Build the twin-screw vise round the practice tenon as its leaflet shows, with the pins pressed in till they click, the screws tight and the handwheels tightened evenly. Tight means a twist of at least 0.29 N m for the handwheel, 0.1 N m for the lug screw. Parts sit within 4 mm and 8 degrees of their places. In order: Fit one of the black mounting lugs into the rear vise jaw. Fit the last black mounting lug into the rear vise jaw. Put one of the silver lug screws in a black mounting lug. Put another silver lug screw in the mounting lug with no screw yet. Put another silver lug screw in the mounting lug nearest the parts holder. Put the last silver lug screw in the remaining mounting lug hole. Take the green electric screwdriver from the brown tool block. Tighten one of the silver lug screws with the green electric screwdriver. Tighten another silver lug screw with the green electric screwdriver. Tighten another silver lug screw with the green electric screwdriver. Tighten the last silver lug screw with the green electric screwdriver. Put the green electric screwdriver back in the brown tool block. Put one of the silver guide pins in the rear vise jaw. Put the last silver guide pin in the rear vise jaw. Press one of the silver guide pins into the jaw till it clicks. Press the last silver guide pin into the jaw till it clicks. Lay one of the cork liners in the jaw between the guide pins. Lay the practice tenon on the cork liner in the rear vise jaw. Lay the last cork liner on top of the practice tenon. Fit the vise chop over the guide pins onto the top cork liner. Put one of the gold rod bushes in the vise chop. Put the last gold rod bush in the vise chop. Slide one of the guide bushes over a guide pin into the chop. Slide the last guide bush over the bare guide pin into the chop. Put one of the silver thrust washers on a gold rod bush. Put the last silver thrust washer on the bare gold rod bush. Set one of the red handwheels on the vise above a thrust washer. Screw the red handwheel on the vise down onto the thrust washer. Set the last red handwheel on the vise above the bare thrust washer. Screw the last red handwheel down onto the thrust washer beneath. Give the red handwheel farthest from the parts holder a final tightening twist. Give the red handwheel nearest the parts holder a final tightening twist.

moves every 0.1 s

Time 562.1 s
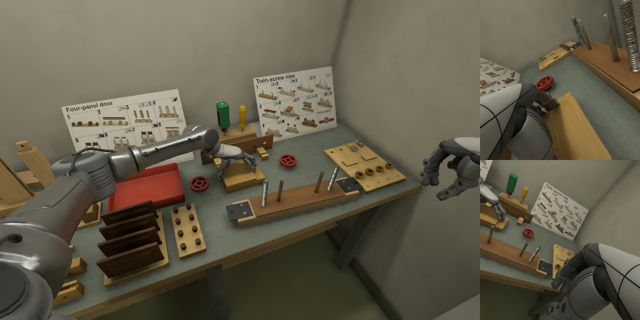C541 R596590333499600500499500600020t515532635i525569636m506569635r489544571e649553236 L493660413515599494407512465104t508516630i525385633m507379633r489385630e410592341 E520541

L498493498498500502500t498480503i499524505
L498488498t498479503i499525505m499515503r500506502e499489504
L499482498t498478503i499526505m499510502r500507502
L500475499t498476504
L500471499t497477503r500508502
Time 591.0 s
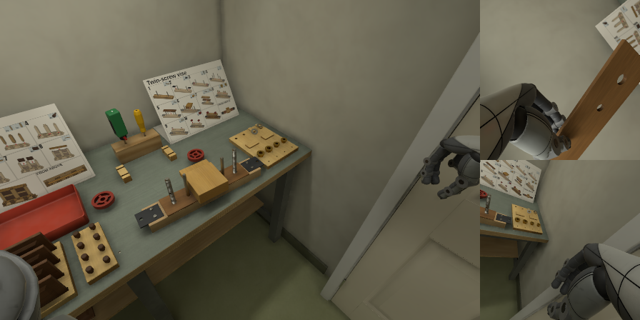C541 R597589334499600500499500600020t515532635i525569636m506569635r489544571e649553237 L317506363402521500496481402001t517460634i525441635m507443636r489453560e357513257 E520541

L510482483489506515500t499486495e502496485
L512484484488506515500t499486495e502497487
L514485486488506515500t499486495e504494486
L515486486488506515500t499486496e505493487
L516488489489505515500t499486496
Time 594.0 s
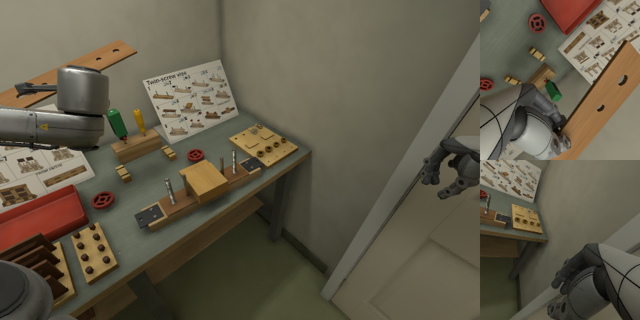C541 R597589333499600500499500600020t515532635i525569636m506569635r489544571e649553236 L395559396451475583513403478001t517460634i525441635m507443636r489453560e360529299 E520541

L541537507495505499500t498486495
L542536505495505499500t498486495
L543536502495506499500t498486495
L544535500495506499500t498486495
L546533498496505498500t498486495
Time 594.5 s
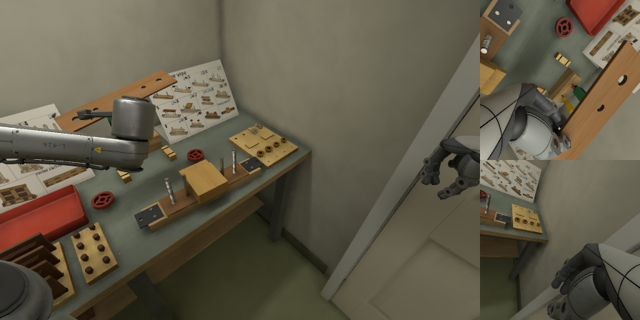C541 R597589333499600500499500600020t515532635i525569636m506569635r489544571e649553236 L416579399458484589510401486001t517460634i525441635m507443636r489453560e367547317 E520541

L547532495496504498500t498486495e527530533
L547531492496504498500t498486495e529526531
L548528489496505498500t498486495
L538522490497504498500t498486495
L519510494t498486495
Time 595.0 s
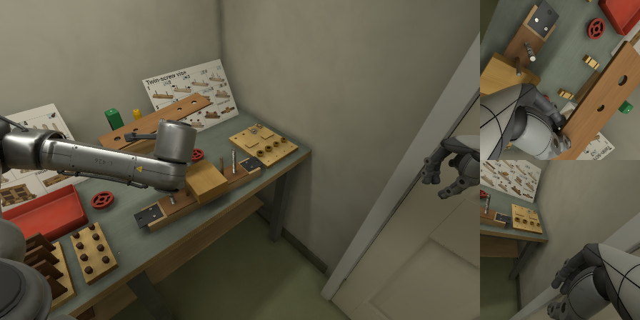C542 R596589333499600500499500600020t515532635i525569636m506569635r489544571e649552236 L441594395465491593505400493001t517460634i525441635m507443636r489453560e380562331 E520541

L504502498t498486495
Lt498486495
Lt498486495
Lt498486495
Lt498486495
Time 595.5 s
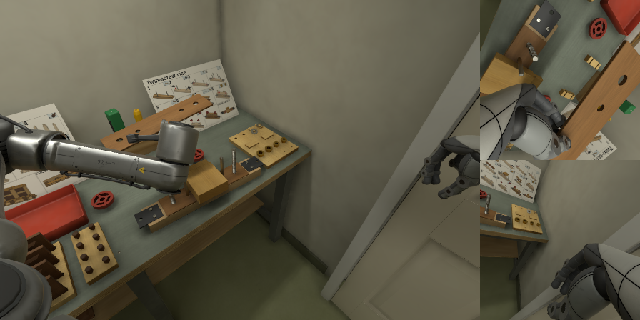C541 R596589333499600500499500600020t515532635i525569636m506569635r489544571e649552236 L441595396465491593505400493001t517460634i525441635m507443636r489453560e381562331 E520541

Lt498486495
L499500499t498487495
Lt498487495
Lt498487496
Lt498486496
L503500498t498486496
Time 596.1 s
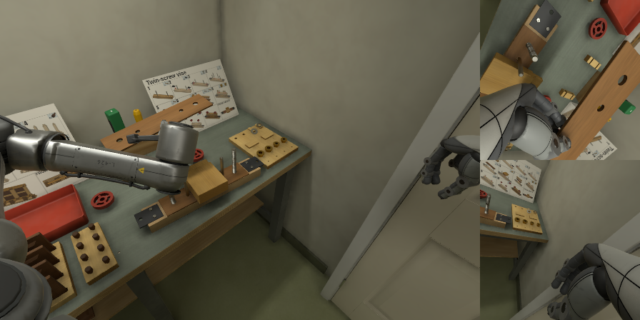C541 R596589333499600500499500600020t515532635i525569636m506569635r489544571e649552236 L441595396465491593505400493002t517460634i525441635m507443636r489453560e380562331 E520541

L519509494499501499500t498486495
L537520489497503498500t498486495
L548526487496504498500t498486495
L548527487497504498500t497487495
L542527488497504498500t497487495
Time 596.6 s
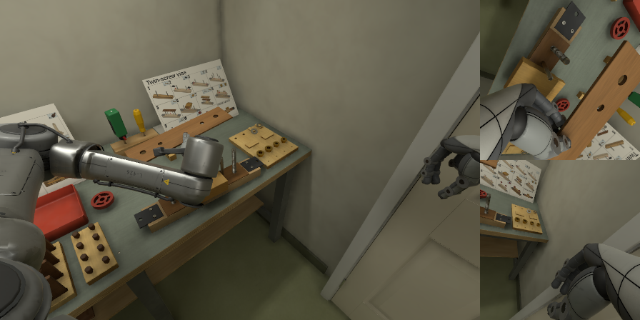C541 R596589333499600500499500600020t515532635i525569636m506569635r489544571e649552236 L458605391469496595502400497001t517459634i525441635m507443636r489453560e393574339 E520541

L534528488497504498500t497487495
L523528492t497486495
L513527495499501499500t497486495
L506522498t497487495
L502517498t497487495
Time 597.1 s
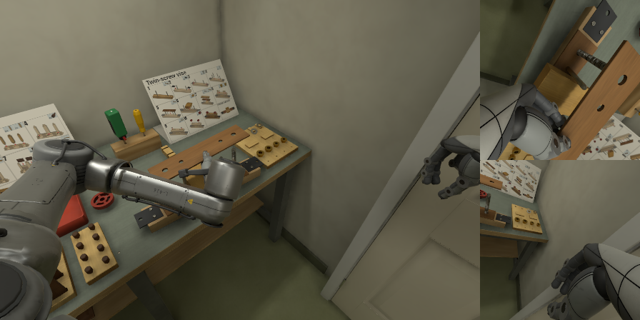C541 R596589333499600500499500600020t515532635i525569636m506569635r489544571e649552236 L469619388472500596500400500001t517460634i525441635m507443636r489453560e403584341 E520541

L500509498t497487495
L499503499t497487496
Lt497486496
Lt497486496
L499499499t497486495
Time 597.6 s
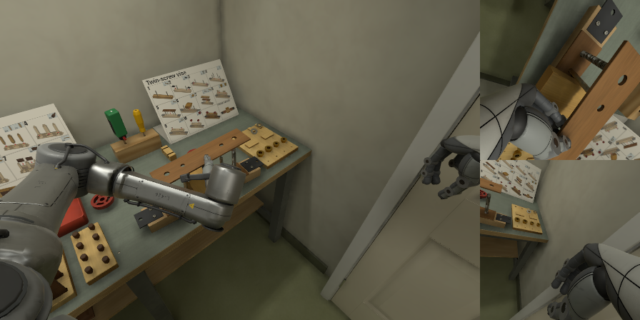C541 R596589333499600500499500600020t515532635i525569636m506569635r489544571e649552236 L470622388472500596500400500001t517460634i525441635m507443636r489453560e403586340 E520541

L498502499499501501500t497486495
L497505498498501503500t497486495
L497507498497501504500t497487495
L498508498497502504500t497487495
L498507498497502503500t497487495
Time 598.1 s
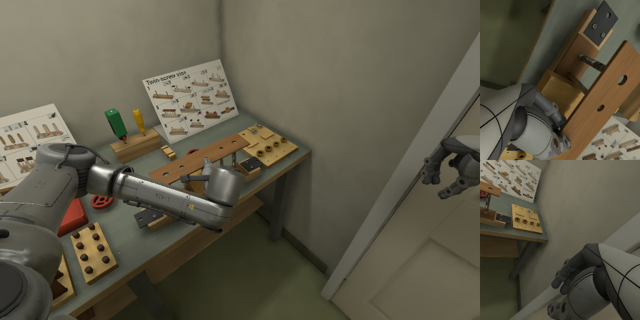C541 R596589333499600500499500600020t515532635i525569636m506569635r489544571e649552236 L469625388474502597505400504002t517460634i525441635m507443636r489453560e403586340 E520541

L498505498498501503500t497486495
L498502499t497486496
Lt497486496
Lt497486495
L500499499t497486495
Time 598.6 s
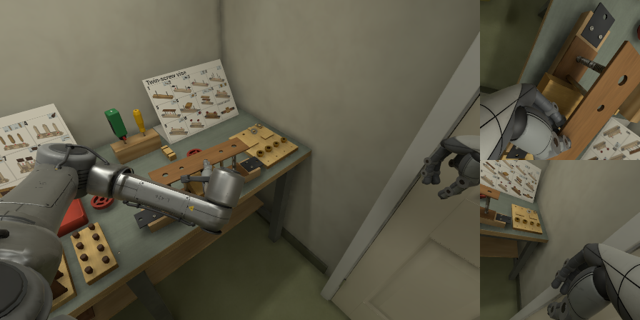C541 R596589333499600500499500600020t515532635i525569636m506569635r489544571e649552236 L469626388475503597508400505001t517460634i525441635m507443636r489453560e403586340 E520541

Lt497486495
L500501499t497487495
L499504499t497487495
L499506499t497487495
L499505499t497486495
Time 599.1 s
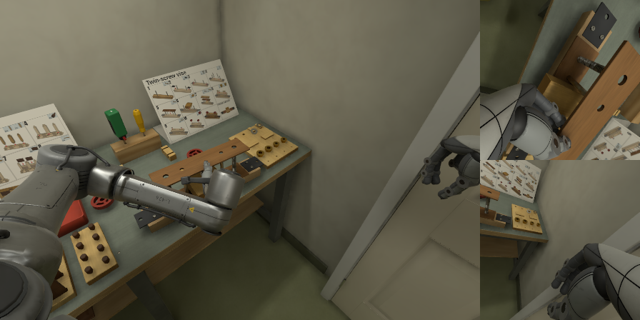C541 R596589333499600500499500600020t515532635i525569636m506569635r489544571e649552236 L469628388475503597507400505002t517460634i525441635m507443636r489453560e403587340 E520541

L500505499t497486495
L500505499t497486496
L500506499t497487496
L499505499t496487495
L499504499t496486495
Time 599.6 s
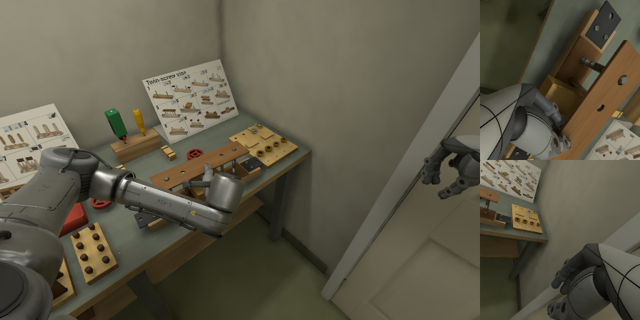C541 R596589333499600500499500600020t515532635i525569636m506569635r489544571e649552236 L469631388475503597508400505002t517460634i525441635m507443636r489453560e403588339 E520541

Lt496486495
Lt496487495
Lt496487495
Lt496487496m499506497
Lt498494498i500503499m500503499
Lt500500501i500499500m501500500
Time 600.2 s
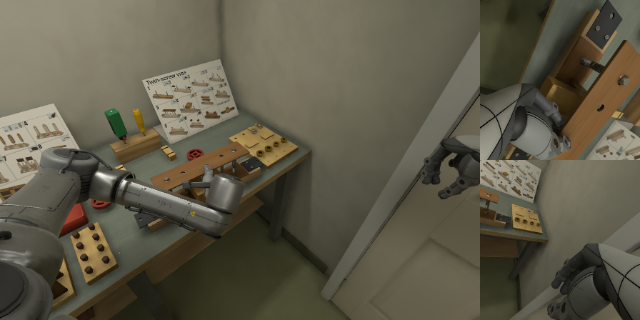C541 R596589333499600500499500600020t515532635i525569636m506569635r489544571e649552236 L469631388475503597508400505002t517460634i525441635m507443636r489453560e403589339 E520541

Lt500501500m500499500
hold
Lt500500499i500499500m499499500
Lt500501500i500498500m500498500
Lt499505499i500494499m500494499r500501501
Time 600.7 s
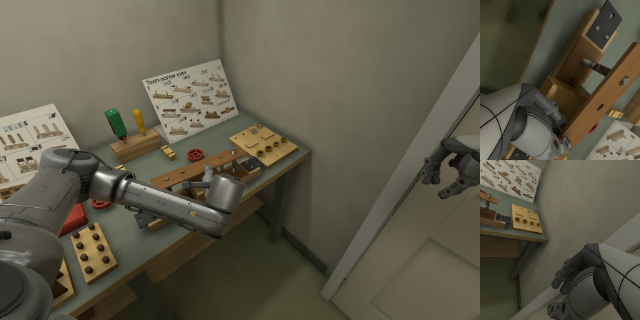C541 R596589333499600500499500600020t515532635i525569636m506569635r489544571e649552236 L469631388475503597508400505007t516462634i526439636m507441636r489453560e403589339 E520541

Lt499508500i500491500m500489499r500502505
Lt499506500i500494500m500492499r500503507
Lt500502500r500503507
Lt500499500r500501506
hold
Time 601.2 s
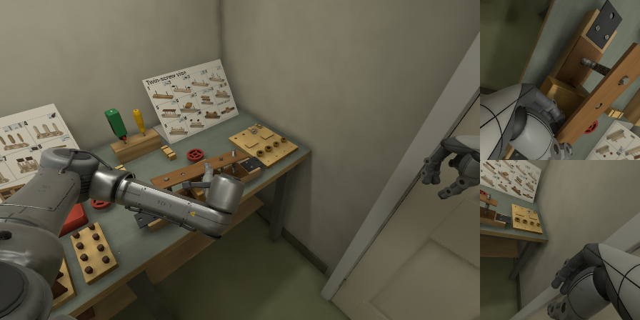C541 R596589333499600500499500600020t515532635i525569636m506569635r489544571e649552236 L469631388475503597508400505021t515469634i526431635m507431635r489457568e403589339 E520541

hold
L500499499499500499500r500500501
L500500499497500498500
L499501499495500497500
L499502499493500495500
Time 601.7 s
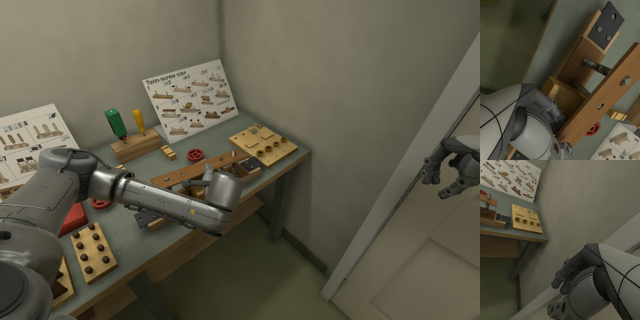C541 R596589333499600500499500600020t515532635i525569636m506569635r489544571e649552236 L469632388475508597505401509020t516468634i526431635m507431635r489456571e403588339 E520541

L499502499491500493500
L499502500490500492500
L499502500490501493500
L499502500491501494500
L499501499492500495500
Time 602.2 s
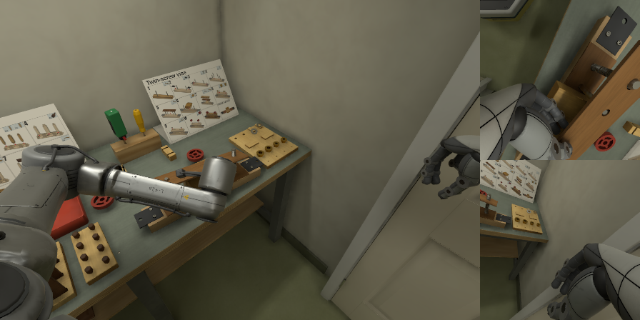C541 R596589333499600500499500600020t515532635i525569636m506569635r489544571e649552236 L469634388478526594494403525020t516468634i526431635m507431635r489456571e398585338 E520541

L499501499494500495500
L499500499495500496500
L499499500
hold
hold
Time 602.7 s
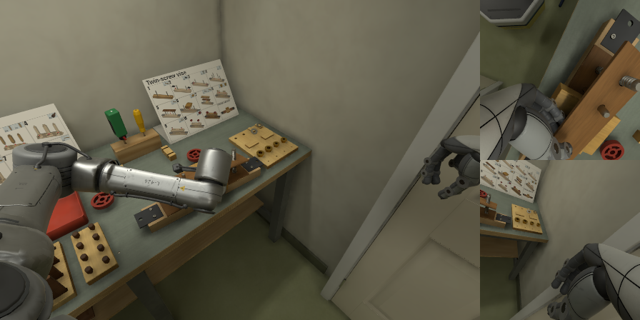C541 R596589333499600500499500600020t515532635i525569636m506569635r489544571e649552236 L469635388479534592489406532021t516468634i526431635m507431635r489456571e396583337 E520541

L500499498
L504498493
L508497488
L510493485
L510489484
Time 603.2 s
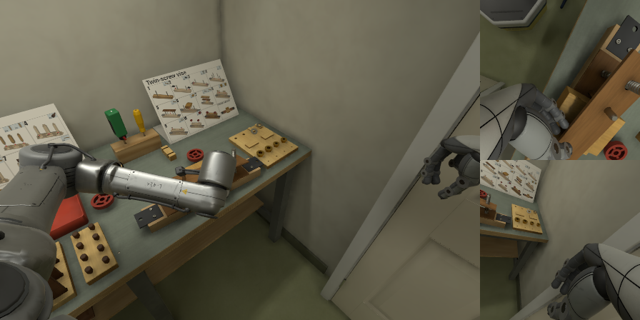C541 R596589333499600500499500600020t515532635i525569636m506569635r489544571e649552236 L472633383479534592489406532021t516468634i526431635m507431635r489456571e398584338 E520541

L510481485
L509475486
L507471489
L505472491
L504476493
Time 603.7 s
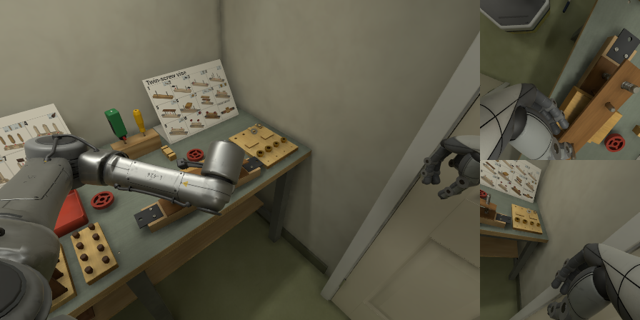C541 R596589333499600500499500600020t515532635i525569636m506569635r489544571e649552236 L476621378479534592489406532021t516468634i526431635m507431635r489456571e401581341 E520541

L503481495
L501489497
hold
hold
hold
L491496501500499500500t501497500i500504500m500503500
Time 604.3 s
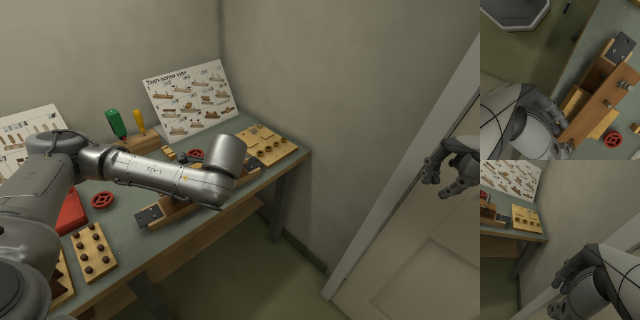C541 R596589333499600500499500600020t515532635i525569636m506569635r489544571e649552236 L477617377479534592489406532021t516468634i526431635m507431635r489456571e403579342 E520541

L481492502500498501500t501495500i500505500m500505500
L469488504500497502500i500505500m500505500
L460485505500496502500t501496500i500506500m500505500
L453482506499495502500t501496500i500505500m500505500
L450479506499494502500t501496500i500506500m500505500
